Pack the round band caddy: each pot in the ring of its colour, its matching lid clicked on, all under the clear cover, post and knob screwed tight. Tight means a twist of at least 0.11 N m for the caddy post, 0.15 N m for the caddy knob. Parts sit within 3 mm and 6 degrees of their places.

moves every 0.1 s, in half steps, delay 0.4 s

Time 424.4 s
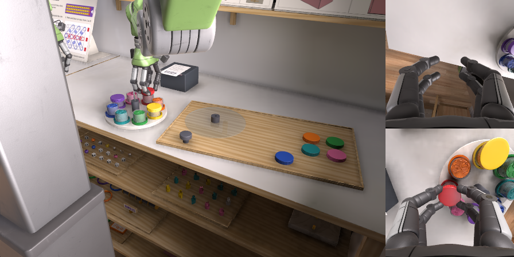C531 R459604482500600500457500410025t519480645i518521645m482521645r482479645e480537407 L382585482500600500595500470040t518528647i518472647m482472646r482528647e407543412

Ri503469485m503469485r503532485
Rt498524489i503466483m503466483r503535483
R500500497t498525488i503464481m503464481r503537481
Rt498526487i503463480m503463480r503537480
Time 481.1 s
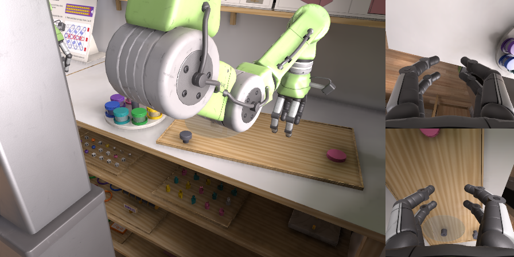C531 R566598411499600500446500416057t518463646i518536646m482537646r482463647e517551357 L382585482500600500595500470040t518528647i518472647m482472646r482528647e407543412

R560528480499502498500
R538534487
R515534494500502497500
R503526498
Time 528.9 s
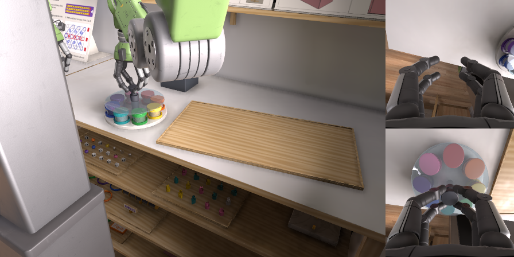C531 R451594465500600500586500449011t519487645i518513646m482514645r482487646e479540394 L382585482500600500595500470040t518528647i518472647m482472646r482528647e407545412

R500500497500602500500
R500500497500600500500
R500500497500602500500
R500500497500602500500
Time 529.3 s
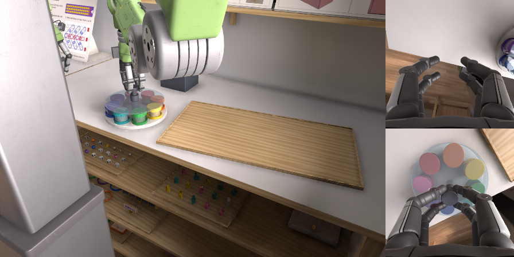C531 R451594465500600500526500403011t519487645i518514646m482514645r482487646e479543394 L382585482500600500595500470040t518528647i518472647m482472646r482528647e407545412

R500500497500600500500
R500500497500600500500
R500500497500602500500
R500500497500602500500
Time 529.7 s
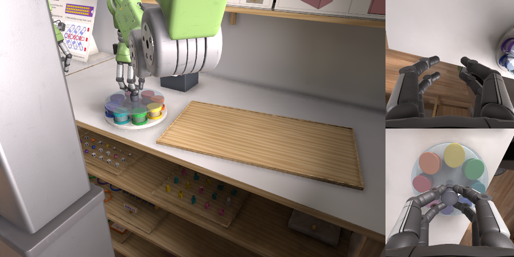C531 R451594465500600500450500413011t519487645i518513646m482514645r482487646e478545394 L382585482500600500595500470040t518528647i518472647m482472646r482528647e407544412

R502500499500602500500
R502500496500602500500
R502500496500602500500
R500500497500602500500
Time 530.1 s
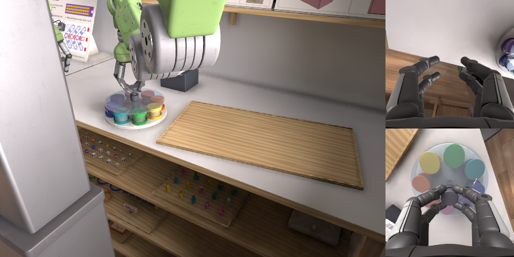C531 R451594465500600500404500472011t519487645i518513646m482514645r482487646e478547395 L382585482500600500595500470040t518528647i518472647m482472646r482528647e407545412

R500500497500600500500
R500498497501602502500
R500498497501602502500
R500500497500600500500
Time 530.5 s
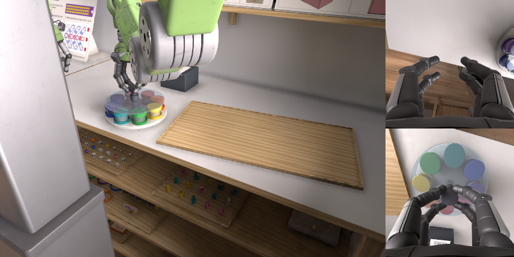C531 R451594465500600500412500548011t519487645i518513646m482514645r482487646e478548395 L382585482500600500595500470040t518528647i518472647m482472646r482528647e407544412

R500500497500600500500
R500498497500588500500
R502498496501570502500
R500498497501540502500t499508497i501485494m501487495r501515494
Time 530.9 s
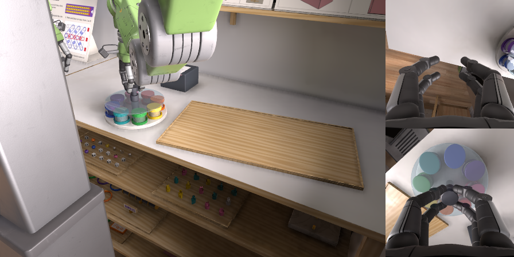C531 R451594465500600500471500596011t519487645i518513646m482514645r482487646e478549395 L382585482500600500595500470040t518528647i518472647m482472646r482528647e407544412

Ri501485494m501487495r501515494
Ri501485494m501487495r501515494
R500498497500500500500t499505498i501490496m501492497r501510496
Rt499504499i501492497m501494498r501507497
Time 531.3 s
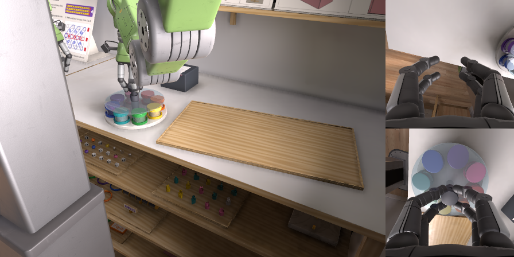C531 R451594465500600500529500596011t519487645i518513646m482514645r482487646e478550395 L382585482500600500595500470040t518528647i518472647m482472646r482528647e407544412

Rt500501499i500497499m500498499r500503499
Rt500500499i500501500m500500499r500499500
R500498497500498500500t500499500i500501500m500501500
R500498497500494500500t500498500i500501500m500501500r500499500
R500498497500492500500t500498500i500502500m500502500r500498500
R500498497500488500500t500494500i500507500m500506500r500494500
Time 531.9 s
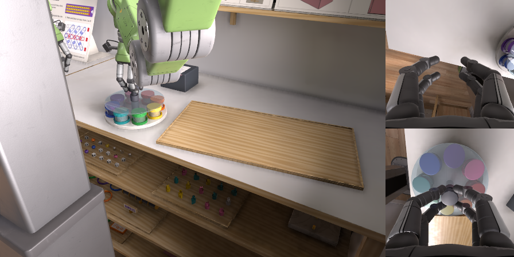C531 R451594465500600500532500595013t519486645i518515646m482515645r482486646e478550396 L382585482500600500595500470040t518528647i518472647m482472646r482528647e407544412

R500498497501468502500t500492501i500509500m500508501r500491500
R500498497501442502500m500508501
R503498498500420500500t500497501i500503500m500504501r500496501
R503498498500406500500m500501500
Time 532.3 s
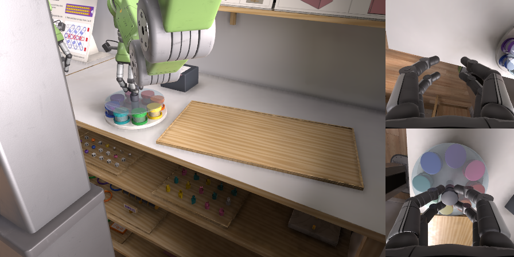C531 R451594465500600499526501597019t519482645i518518646m482517645r482483646e478550396 L382585482500600500595500470040t518528647i518472647m482472646r482528647e407544412

R502498496500402500500
R500498497502402499500r500501500
R500498497502400499500
R500500497500400500500
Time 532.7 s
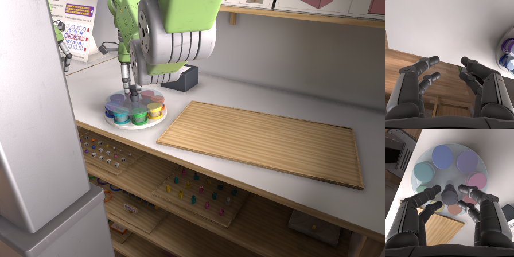C531 R451594465500600499469500595032t519476647i518524646m482524646r482476647e478549396 L382585482500600500595500470040t518528647i518472647m482472646r482528647e407544412

R500498497500402500500
R500498497500402500500
R500498497500400500500
R500498497500400500500
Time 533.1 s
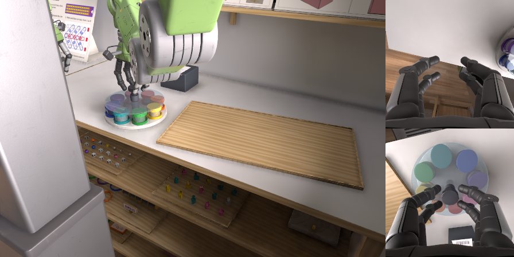C531 R451594465500600500412500548032t519476647i518524646m482524646r482476647e478548395 L382585482500600500595500470040t518528647i518472647m482472646r482528647e407544412

R500498497500400500500
R500498497500400500500
R500498497500402500500
R502500496500402500500
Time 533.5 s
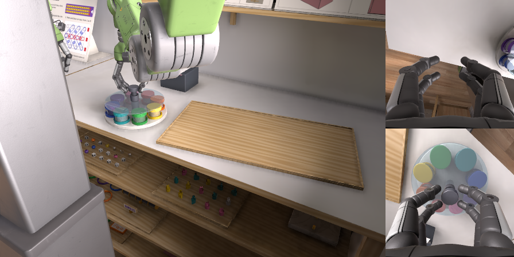C531 R451594465500600500403500474032t519476647i518524646m482524646r482476647e478547395 L382585482500600500595500470040t518528647i518472647m482472646r482528647e407544412

R502500496500400500500
R500498497500400500500
R500496497501402502500
R500498497501400502500
